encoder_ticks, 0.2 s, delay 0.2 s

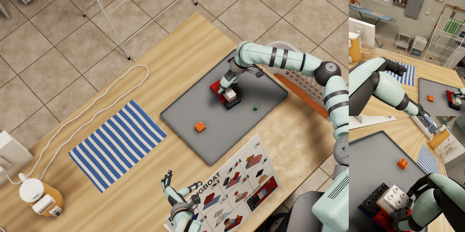R joints 51 78 -36 74 135 -80 -30, 548 -420 66, 0 0 -100, 60 80 0, 16, tips 14 18 91, 14 58 91, 5 37 53. L joints 97 62 -51 95 119 -66 100, 547 43 362, -15 -84 -53, -98 6 19, 81, tips 13 10 103, 18 -89 104, 3 -90 105. Torso joints 223. Base. Camera 355 363 1701, 20 -35 -92, -94 -34 -8
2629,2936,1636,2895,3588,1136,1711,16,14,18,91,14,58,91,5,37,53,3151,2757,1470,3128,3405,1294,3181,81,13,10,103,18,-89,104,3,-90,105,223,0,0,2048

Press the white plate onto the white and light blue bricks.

2628,2934,1636,2892,3588,1136,1708,2,15,28,88,16,48,87,5,37,53,3150,2756,1470,3127,3405,1294,3180,81,13,10,103,18,-89,104,3,-89,105,223,0,0,2048
